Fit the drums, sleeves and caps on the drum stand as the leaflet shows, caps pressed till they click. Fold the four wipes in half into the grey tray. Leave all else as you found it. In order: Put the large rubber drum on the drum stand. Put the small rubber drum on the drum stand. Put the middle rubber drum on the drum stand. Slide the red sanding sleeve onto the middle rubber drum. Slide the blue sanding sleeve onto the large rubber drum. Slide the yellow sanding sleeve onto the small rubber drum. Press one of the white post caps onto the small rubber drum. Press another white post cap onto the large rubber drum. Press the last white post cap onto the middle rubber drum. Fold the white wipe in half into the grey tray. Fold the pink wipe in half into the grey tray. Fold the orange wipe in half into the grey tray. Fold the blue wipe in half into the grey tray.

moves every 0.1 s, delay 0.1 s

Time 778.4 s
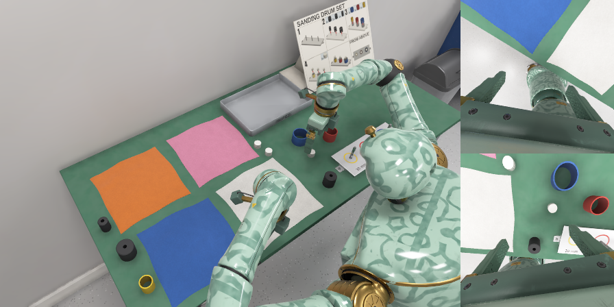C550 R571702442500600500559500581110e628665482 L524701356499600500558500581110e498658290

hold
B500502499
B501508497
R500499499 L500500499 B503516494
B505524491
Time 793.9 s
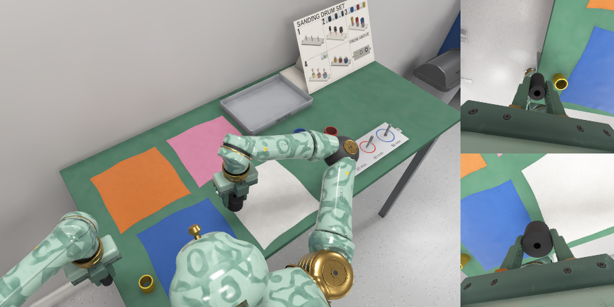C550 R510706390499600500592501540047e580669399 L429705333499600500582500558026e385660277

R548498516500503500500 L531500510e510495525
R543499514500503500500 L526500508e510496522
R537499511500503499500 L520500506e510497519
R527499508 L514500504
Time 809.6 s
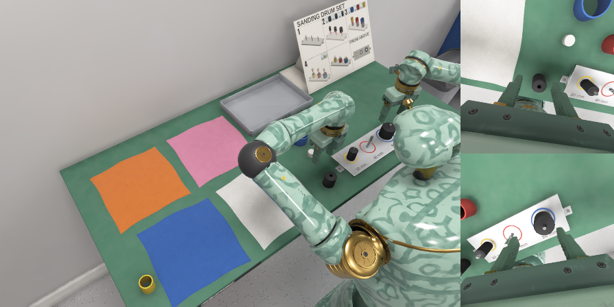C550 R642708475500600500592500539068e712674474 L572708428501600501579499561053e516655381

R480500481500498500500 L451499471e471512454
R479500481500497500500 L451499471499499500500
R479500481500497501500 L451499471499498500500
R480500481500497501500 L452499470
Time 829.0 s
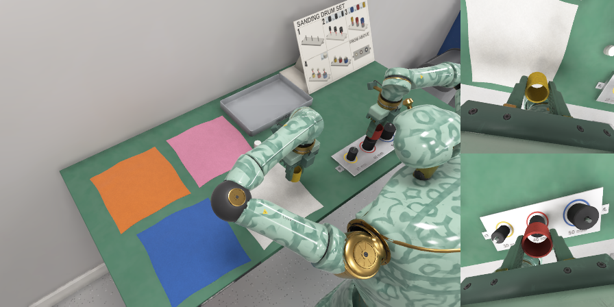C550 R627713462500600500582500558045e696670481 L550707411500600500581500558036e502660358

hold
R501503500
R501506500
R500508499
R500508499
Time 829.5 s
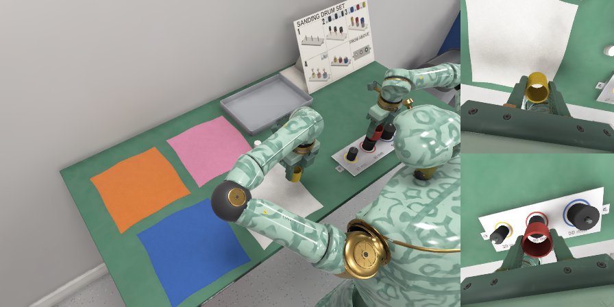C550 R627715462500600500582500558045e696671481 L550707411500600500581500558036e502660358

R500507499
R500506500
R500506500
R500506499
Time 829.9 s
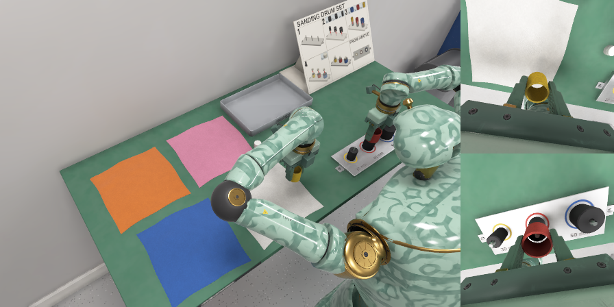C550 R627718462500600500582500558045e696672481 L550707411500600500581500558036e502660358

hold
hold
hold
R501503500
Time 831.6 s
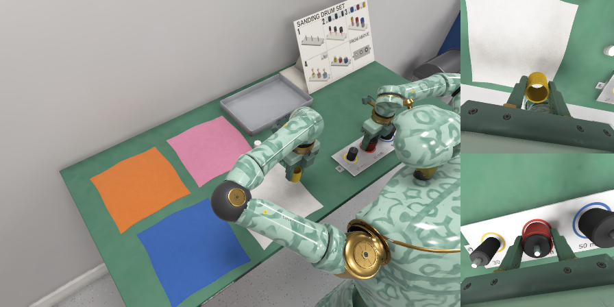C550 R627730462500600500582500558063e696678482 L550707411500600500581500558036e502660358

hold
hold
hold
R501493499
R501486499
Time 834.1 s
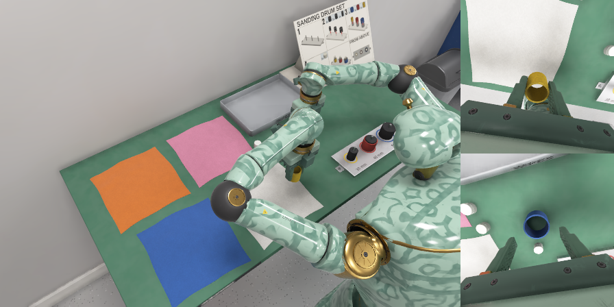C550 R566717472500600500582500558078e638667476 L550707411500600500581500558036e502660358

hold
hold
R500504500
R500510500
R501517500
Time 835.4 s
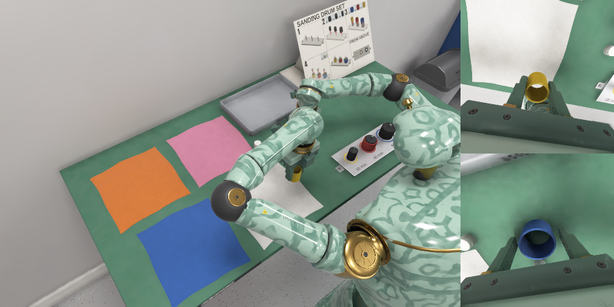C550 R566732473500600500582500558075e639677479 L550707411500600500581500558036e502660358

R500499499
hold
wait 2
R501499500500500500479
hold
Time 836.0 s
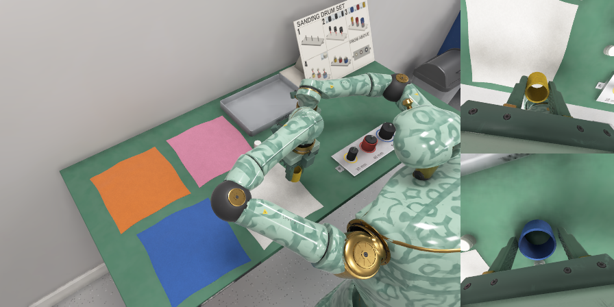C550 R566732473500600500582500558072e639677479 L550707411500600500581500558036e502660358

hold
R500500499
hold
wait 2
R500494500
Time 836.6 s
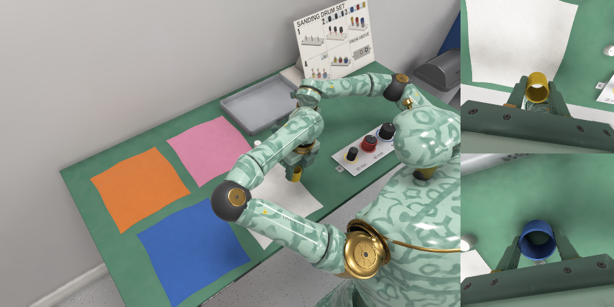C550 R566732473500600500582500558056e638677479 L550707411500600500581500558036e502660358

R500487499
R501476499
R502466500
R506458500
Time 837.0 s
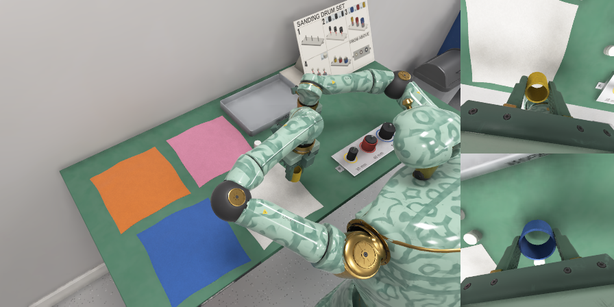C550 R567723473500600500582500558056e639671478 L550707411500600500581500558036e502660358

R512457500
R527467501500503500500
R541481502500506500500
R550492503500508500500
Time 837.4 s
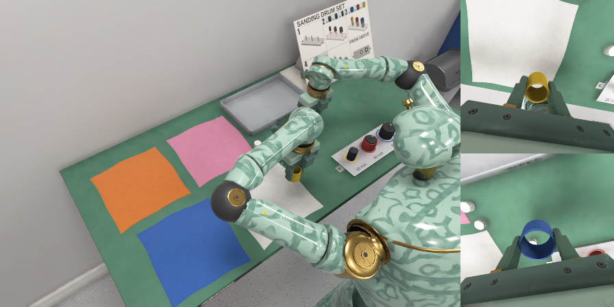C550 R577709473499600500584501554056e649663479 L550707411500600500581500558036e502660358

R552498503500508499500e547504512
R552500503500507499500
R552500503499507499500
R552500503499507499500
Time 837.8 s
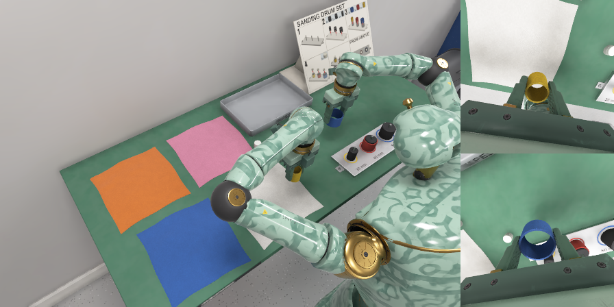C550 R598709475499600500589501545056e670665483 L550707411500600500581500558036e502660358

R552500503500507499500
R552500503500507499500
R552500503500507499500
R552500503500507499500
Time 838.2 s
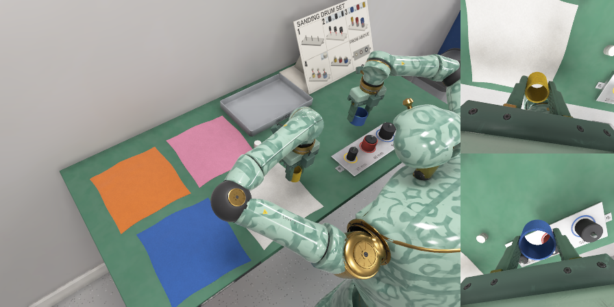C550 R620709476499600500593501536056e691667481 L550707411500600500581500558036e502660358

R550500503500507499500
R544501502499506499500
R538502501499505499500
R530505500500503499500
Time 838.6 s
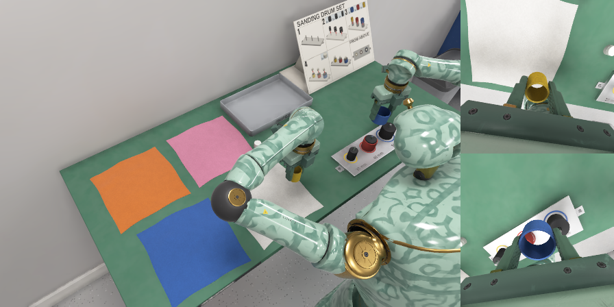C550 R638709478499600500596501527056e709671475 L550707411500600500581500558036e502660358

R524507498
R518507497
R513506497
R508503499
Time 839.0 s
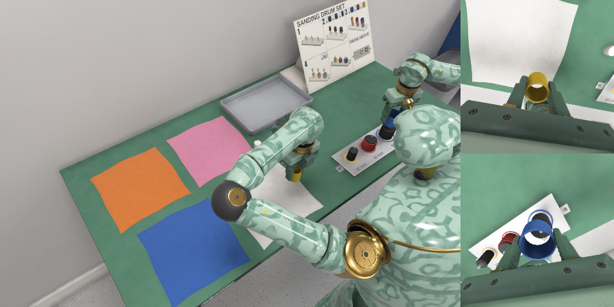C550 R646712477500600500596500526056e716675471 L550707411500600500581500558036e502660358

R503501499
hold
hold
R500502500
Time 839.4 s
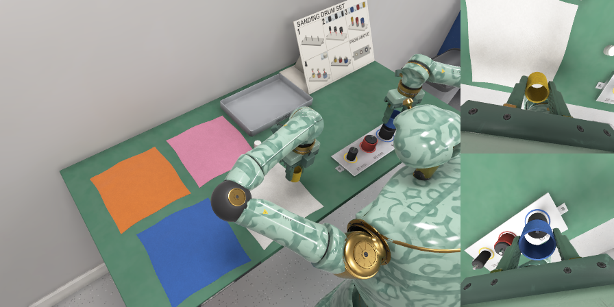C550 R647712477500600500596500526056e717675471 L550707411500600500581500558036e502660358

R500505500
R501507500
R501507500
R500507500
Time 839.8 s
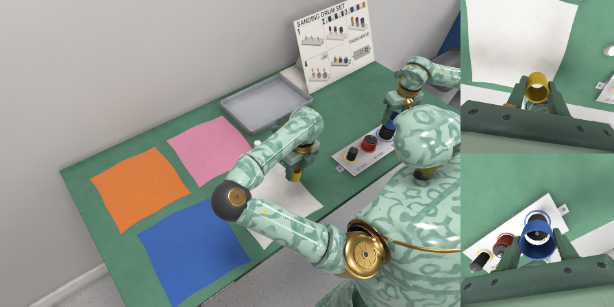C550 R647715477500600500596500526056e717677471 L550707411500600500581500558036e502660358

R500507500499500500500
R500506500
R500505500
R500505499
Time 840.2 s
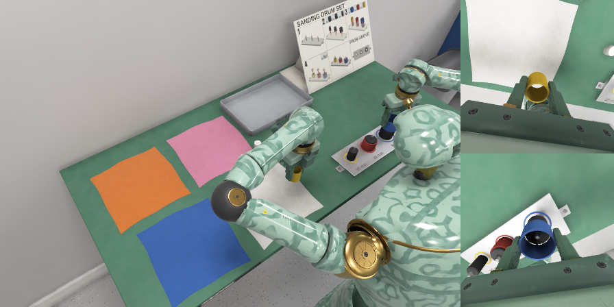C550 R647718477500600499596500526056e718678471 L550707411500600500581500558036e502660358

R500505499
hold
hold
hold
R501504499
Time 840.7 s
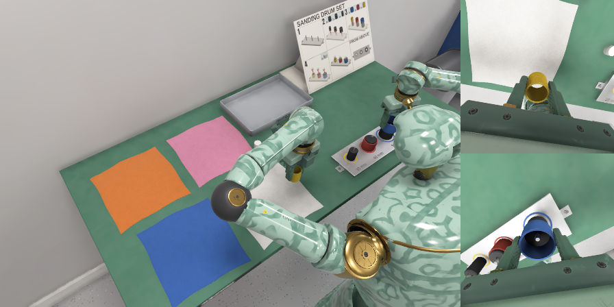C550 R647719477500600499596500526056e718678471 L550707411500600500581500558036e502660358

R501508500
R500511500
R500513499
R500514499
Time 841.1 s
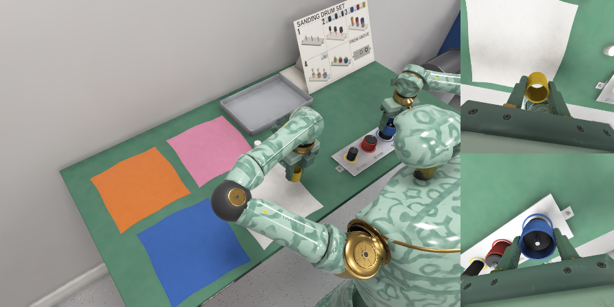C550 R647724477500600499596500526056e718680471 L550707411500600500581500558036e502660358

R500514500
R500512500
R500509500
R500505500
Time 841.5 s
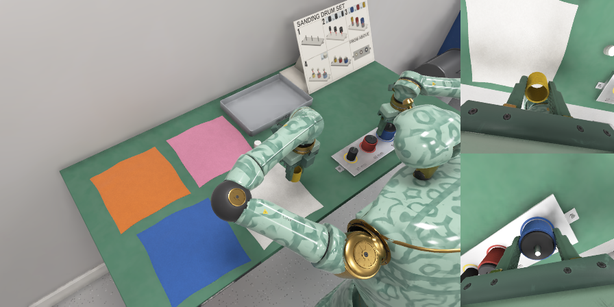C550 R647729477500600499596500526056e719681471 L550707411500600500581500558036e502660358

hold
hold
R500503499500500500516
hold
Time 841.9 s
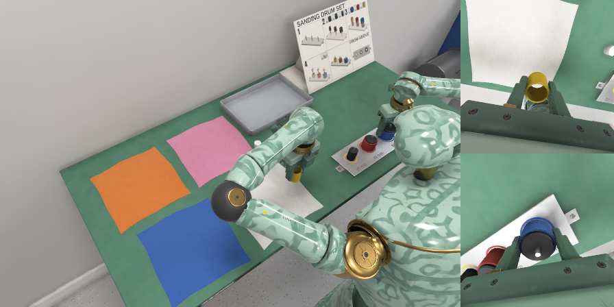C550 R647729477500600499596500526073e719681471 L550707411500600500581500558036e502660358

hold
hold
hold
R501499500
hold
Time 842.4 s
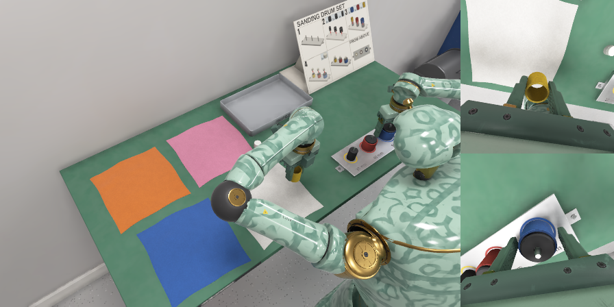C550 R647730477500600499596500526072e719682471 L550707411500600500581500558036e502660358

hold
hold
R500495500 L504500502
R500489500 L510500505e502502511
R500480499 L517500510e506500519
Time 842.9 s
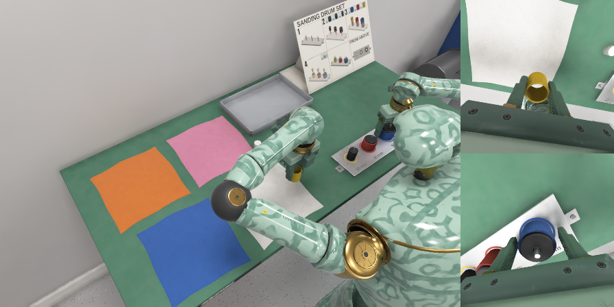C550 R647728477500600499596500526072e719681471 L551707412500600500581500558036e503660360

R500474499 L524500515
R501470501 L531500519
R502470504 L537500522
R504474511 L539500524
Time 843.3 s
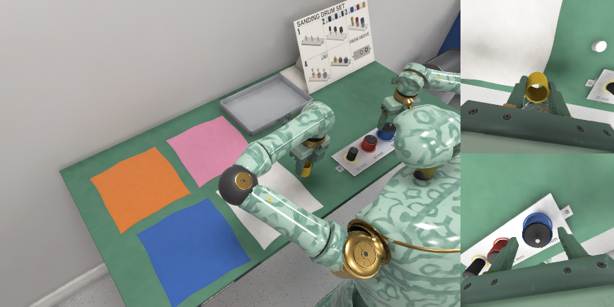C550 R647717477500600499596500526072e718677471 L562707419499600499581501558036e510657373

R506480517 L540500525
R506487517 L540501525
R504492512 L540501525e531499534
R502496506 L540500525e533500532
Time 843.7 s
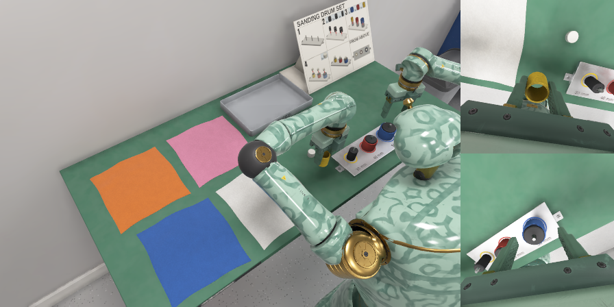C550 R649710484500600499596500526072e717675471 L578708430499600499581501558036e523654389

L540500525e534502530
L539500524
L537500522
L531501518
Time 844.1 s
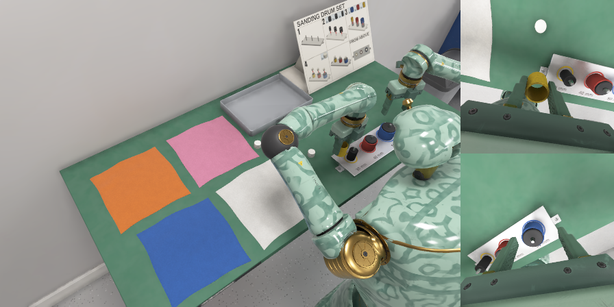C550 R650709485500600499596500526072e717676471 L595708440499600499581501558036e538654400

L525503515
L519506513
L516508511
L513507508
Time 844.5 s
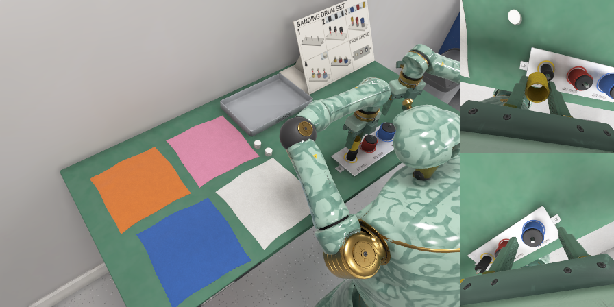C550 R650709485500600499596500526072e717676471 L605710447500600499581501558036e547656405

L510505506
L505503503
L502501501
hold
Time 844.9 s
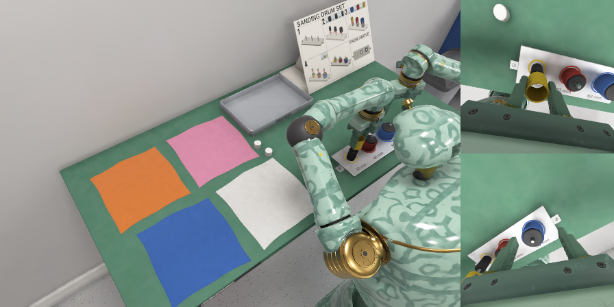C550 R650709485500600499596500526072e717676471 L608712449500600500581500558036e550657407

hold
hold
hold
L499499499
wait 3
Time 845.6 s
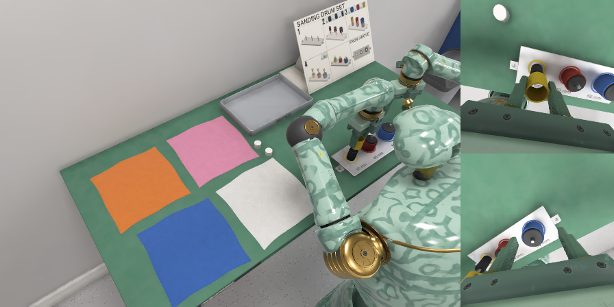C550 R650709485500600499596500526072e717676471 L608712449500600500581500558036e549657407

L500503499
L500506499501500500500
L500508499
L500508499
L500508499
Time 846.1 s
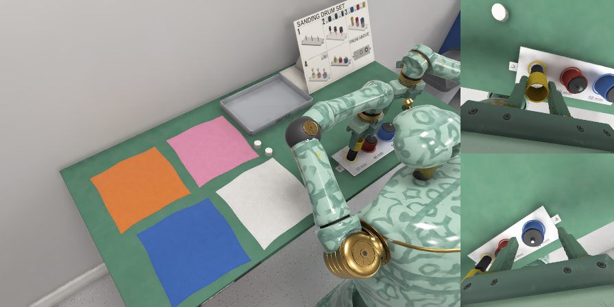C550 R650709485500600499596500526072e717676471 L608715449500600501581500558036e549659407

L500507499
L500506499
L500505499
hold
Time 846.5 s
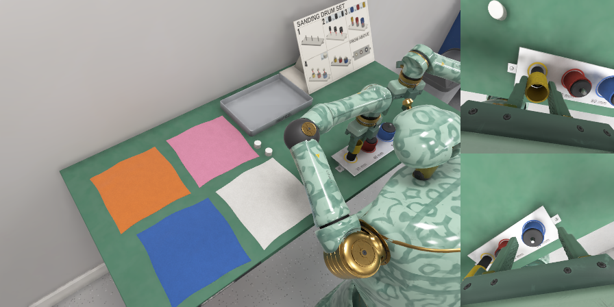C550 R650709485500600499596500526072e717676471 L608718449500600501581500558036e548660408

hold
hold
L500504500
L500508500
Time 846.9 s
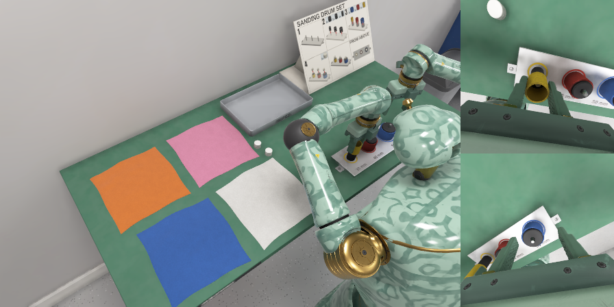C550 R650709485500600499596500526072e717676471 L608719449500600501581500558036e548661408

L501512499
L501513499e498511503
L500513499e497512503
L500513499
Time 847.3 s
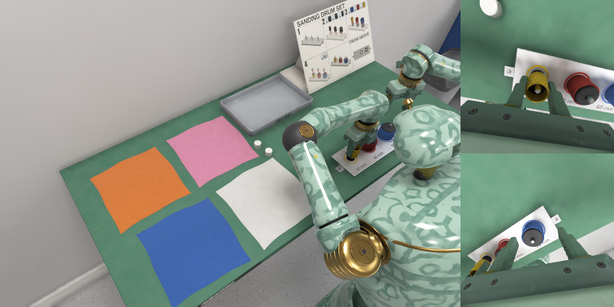C550 R650709485500600499596500526072e717675471 L608725449500600501582500558036e547665409

L500512500
L500510499
L500505499
hold
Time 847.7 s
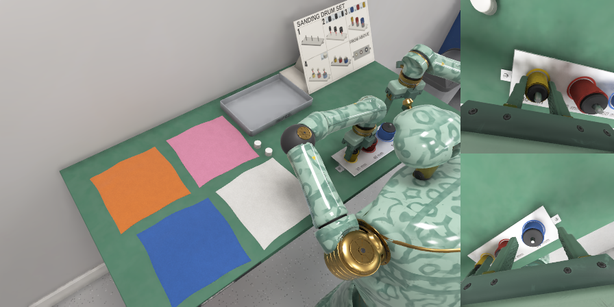C550 R650709485500600499596500526072e717675471 L608728449500600501581500558036e547667410

hold
L500501500500500500517
hold
hold
hold
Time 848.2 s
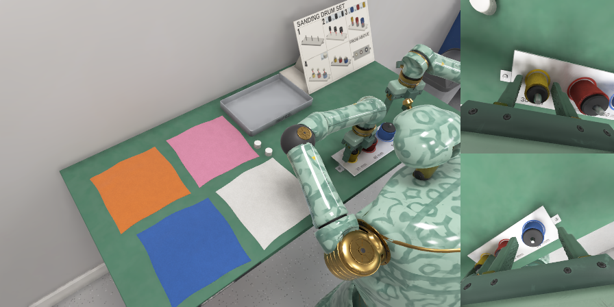C550 R650709485500600499596500526072e717675471 L608729449500600501581500558053e547668410

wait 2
L500494499
L500488499
L500478499
L500470500
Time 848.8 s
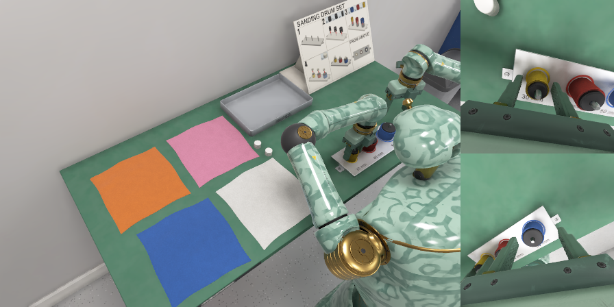C550 R650709485500600499596500526072e717675471 L608724449500600501581500558053e547664409

L497465501
L490466502
L476477504
L462490508500500500497
